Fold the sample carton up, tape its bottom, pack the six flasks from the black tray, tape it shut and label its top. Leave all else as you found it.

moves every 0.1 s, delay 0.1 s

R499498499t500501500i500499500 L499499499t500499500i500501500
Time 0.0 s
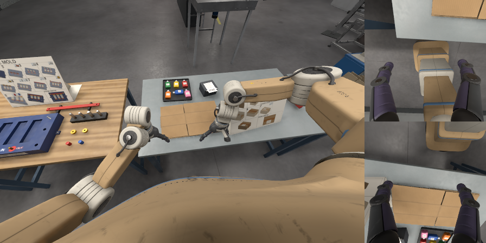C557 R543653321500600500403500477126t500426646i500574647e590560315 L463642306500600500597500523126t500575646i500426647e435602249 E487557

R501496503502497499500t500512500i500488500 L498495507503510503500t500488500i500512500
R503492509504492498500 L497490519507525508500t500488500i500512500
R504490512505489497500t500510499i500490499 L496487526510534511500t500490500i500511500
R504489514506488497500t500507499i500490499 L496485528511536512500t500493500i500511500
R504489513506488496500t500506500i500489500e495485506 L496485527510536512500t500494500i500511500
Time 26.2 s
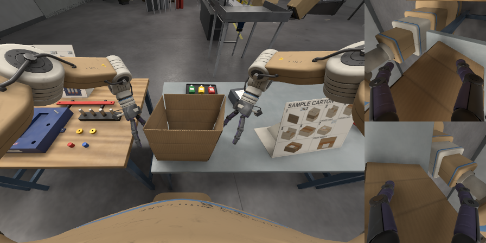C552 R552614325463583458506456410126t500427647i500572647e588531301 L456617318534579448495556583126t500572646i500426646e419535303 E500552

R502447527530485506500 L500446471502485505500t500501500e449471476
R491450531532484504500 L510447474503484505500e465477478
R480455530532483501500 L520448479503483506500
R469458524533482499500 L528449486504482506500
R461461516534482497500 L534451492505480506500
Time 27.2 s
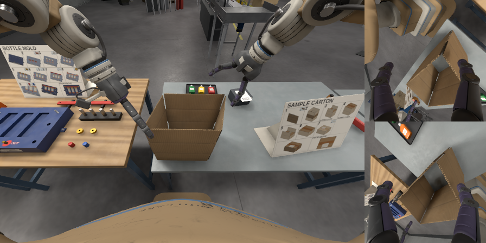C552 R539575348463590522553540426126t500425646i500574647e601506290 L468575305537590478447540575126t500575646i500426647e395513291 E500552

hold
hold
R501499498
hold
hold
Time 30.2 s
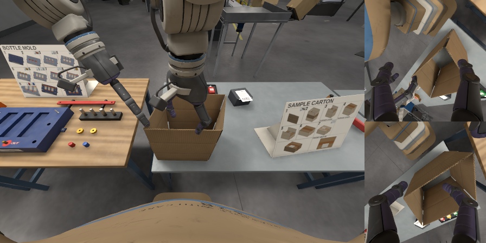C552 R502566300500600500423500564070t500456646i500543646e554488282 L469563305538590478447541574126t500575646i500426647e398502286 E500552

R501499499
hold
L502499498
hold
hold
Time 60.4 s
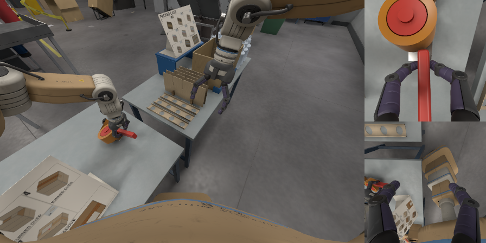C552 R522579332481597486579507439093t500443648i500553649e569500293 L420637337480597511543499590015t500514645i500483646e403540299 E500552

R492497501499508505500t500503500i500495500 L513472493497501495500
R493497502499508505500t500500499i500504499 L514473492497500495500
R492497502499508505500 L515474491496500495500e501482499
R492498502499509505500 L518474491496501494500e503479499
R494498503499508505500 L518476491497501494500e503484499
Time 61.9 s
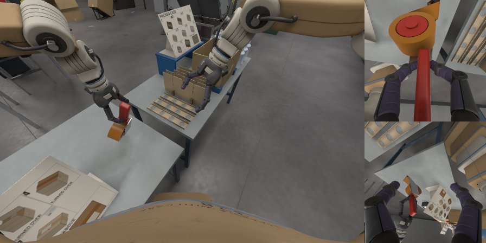C552 R507579339452588494541516410103t500440646i500560646e578511299 L440595330516599502526494596015t500514645i500483646e394514290 E500552

R493500502498507506500 L506467507502471490500e485497489
R492501502498508505500 L506467507501470488500e485498488
R492501502497508505500 L506467506500471487500e487499489
R491501502497507505500 L506467506499471486500e488499489
R491499502498507505500 L506467506498472486500
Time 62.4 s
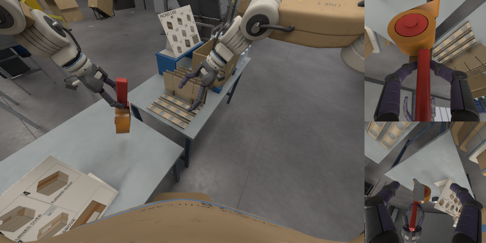C552 R501580341443582497525514404103t500440646i500560646e581517301 L444577335533592519464493593015t500514645i500483646e384512281 E500552

R491500501497508505500 L507467506498473485500
R490499501497508506500 L507467506497473483500
R489499501497507506500 L506468506496474482500
R489498501497507505500 L506467507495474481500
R488498500497507505500 L507467507494475480500t500473485i500543471
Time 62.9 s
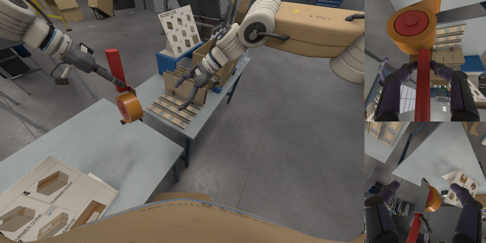C552 R496580342436577501512511401103t500440646i500560646e582521302 L447562339546582533428513568015t500514645i500483646e379513277 E500552

R488498500497507505500 L507467506493476479500
R488497500496508505500 L507467506492477479500
R487497500496507506500 L507467507492479478500
R486497499496507506500 L506468507491479477500
R486497499497507505500 L506468506491480476500
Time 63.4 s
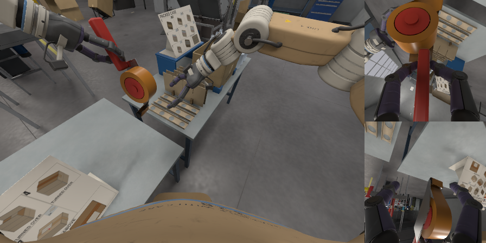C552 R487579343429570505497503400103t500440646i500560646e581527303 L450543345559565547420554525015t500514645i500483646e375516273 E500552

R487496499497506505500 L507470505491482477500
R493497499498504503500 L505480503495489486500
L502492500498496494500
hold
L501498498
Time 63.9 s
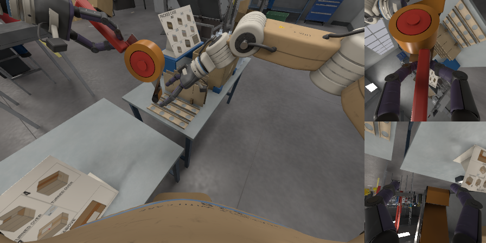C552 R483578344426567507490500400103t500440646i500560646e580529304 L452535347563556553431572506015t500514645i500483646e374517272 E500552

hold
hold
R502498498 L502498498
R503498498
L502498498
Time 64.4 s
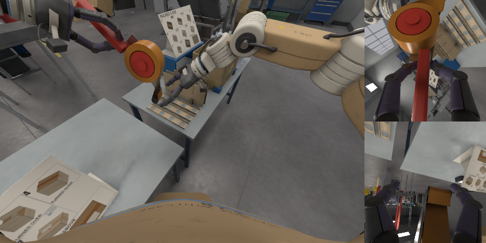C552 R484578344426567507490500400103t500440646i500560646e580529304 L452535347563556553431572507015t500514645i500483646e374517272 E500552

hold
hold
hold
B496503504
B490508511
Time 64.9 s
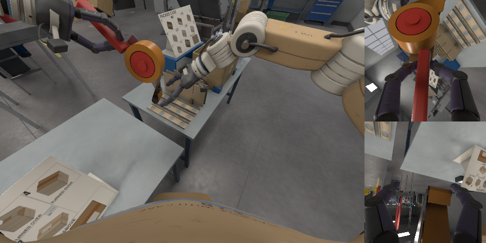C552 R484578343426567507490500400103t500440646i500560646e580529303 L452536347563556553431572507015t500514645i500483646e373517272 E500552

B482513519
B475518527
B468523534
B463526540
B457530546
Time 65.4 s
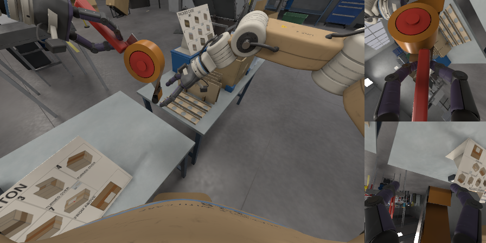C552 R484578343426567507490500400103t500440646i500560646e580529303 L452535346563556553431572507015t500514645i500483646e373517271 E500552

B454533550
B450535553
B449535554
B449535554
B451534553
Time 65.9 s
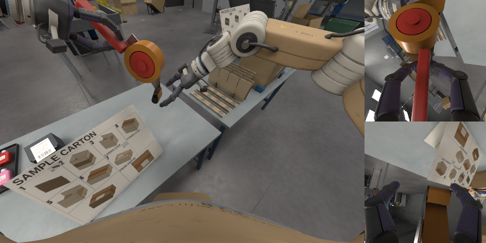C552 R484578343426567507491500400103t500440646i500560646e581529304 L452535347564556553431572507015t500514645i500483646e374517272 E500552

B452534551
Lt500474486i500544470 B456532547
B460528542
B466524537
B472520530
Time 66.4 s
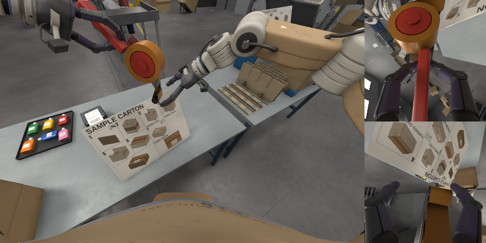C552 R484578344426567507490500400103t500440646i500560646e582529304 L453535347564556553431572507015t500514645i500483646e375517274 E500552

B478516523
B486510515
B494505507
B498504505
B497509508
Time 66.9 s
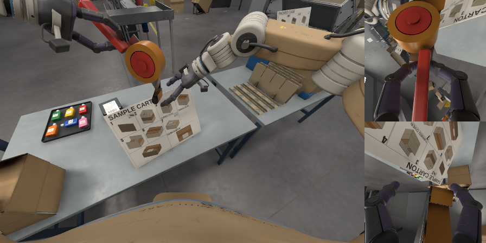C552 R484578344426567507490500400103t500440646i500560646e581529304 L453536348563556553431572507015t500514645i500483646e375517274 E500552

B493517515
B489525523
B487531529
B484537535
B481542540
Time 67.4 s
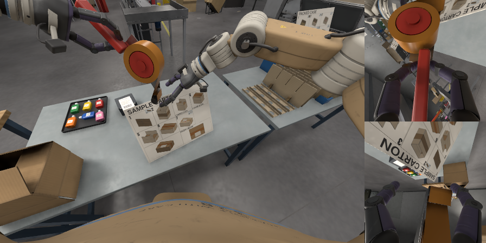C552 R484578343426567507491500400103t500440646i500560646e583529303 L452535347563556553431572507015t500514645i500483646e376517274 E500552

B479547544
B478549547
B477552550
B476553551
B476553550
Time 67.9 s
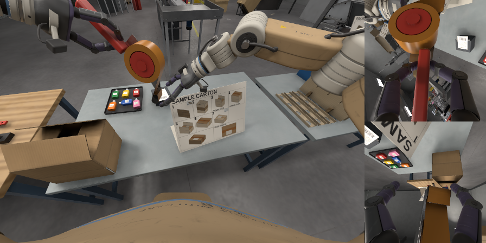C552 R484578343426567507490500400103t500440646i500560646e580529303 L452535347563556553431572507015t500514645i500483646e374517272 E500552

B476552548
B477549546
B479546544
B482540539
B484537534
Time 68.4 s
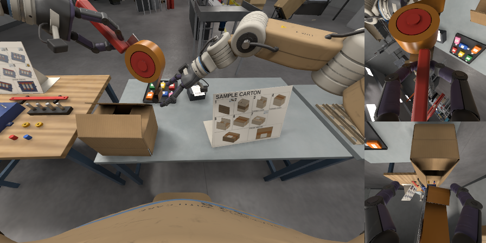C552 R484578344426567507490500400103t500440646i500560646e585529303 L453535347564556553431572507015t500514645i500483646e378517275 E500552

B487530528
B491522521
B494515514
B497507507
hold
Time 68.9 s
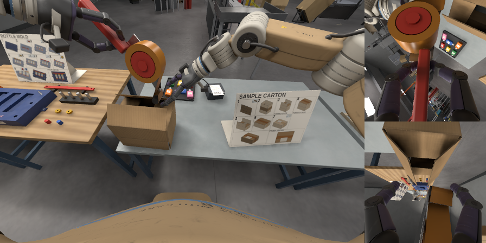C552 R485578344426567507490500400103t500440646i500560646e582529304 L453536347564556553431572507015t500514645i500483646e376517274 E500552

hold
hold
hold
B501501499
B505505497
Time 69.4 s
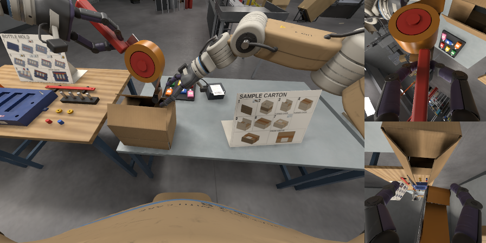C552 R484578344426567507490500400103t500440646i500560646e580529304 L452535347563556553431572507015t500514645i500483646e374517272 E500552

R502499499 B509508494
B509507494
hold
hold
L504495494
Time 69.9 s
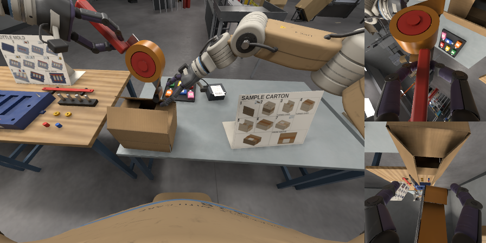C552 R484578343426567507490500400103t500440646i500560646e581529302 L452536347563556553431572506015t500514645i500483646e374517271 E500552

hold
hold
hold
hold
hold
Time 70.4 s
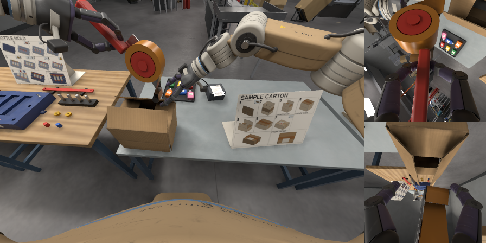C552 R484578344426567507490500400103t500440646i500560646e581529303 L452536347563556553431572507015t500514645i500483646e374517272 E500552

R501517496 L504504496501499499500
R499536496 L505511496502498498500
R499540497500501501500 L505513497502497498500
R500534497 L505512497502497498500t500474487i500544469
R501529497 L506513495503498498500
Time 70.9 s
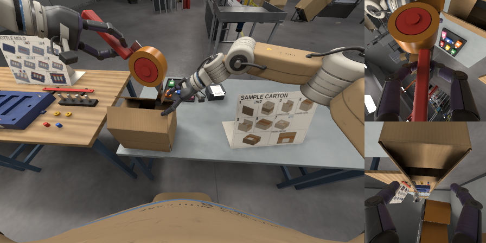C552 R483592343426567507490500401104t500440646i500560646e580537304 L454541347562554557431572506015t500514645i500483646e372520272 E500552

R501524498 L506514495503498498500
R501521498 L508520496
R502523498t500500501 L511526497500500497500
R502524499 L510527498
R502524499i500498501 L506523499
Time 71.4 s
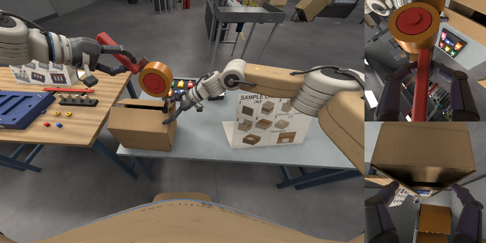C552 R483604343425566508490500401106t500439646i500561646e580545304 L458553346562551560433574507015t500515645i500483646e371527272 E500552

R502518498 L504519498
Rt500501500 L503517499
L502515499500500501500
R502509498 L501513499500500504500
L500506499501500509500e509490509
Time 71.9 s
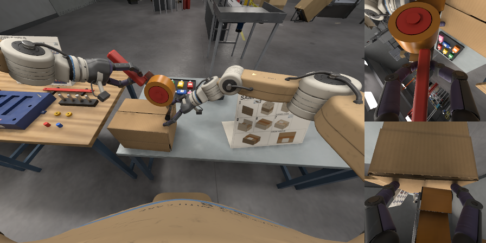C552 R483608343425565508490501400104t500439646i500560646e579548304 L459564346561552560432573507015t500515645i500483646e370532274 E500552

Ri500498501 L499502499501500515500
L498500499502500518500
L498500499502499519500
L498500499502499520500
L496501499502500519500t500470484i500540473
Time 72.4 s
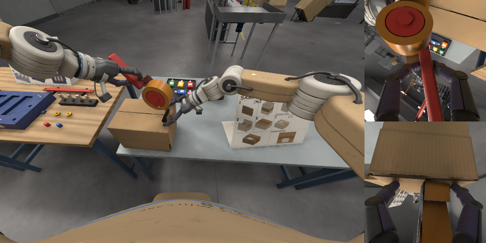C552 R483608344425565508490501400104t500440646i500560646e579548304 L457566346541566562412546509015t500518647i500487643e379522282 E500552

Rt500500501 L487502500i500538476
L477503501
Ri500498501 L471503502
L470503502
L472504502499500502500t500467482i500538477
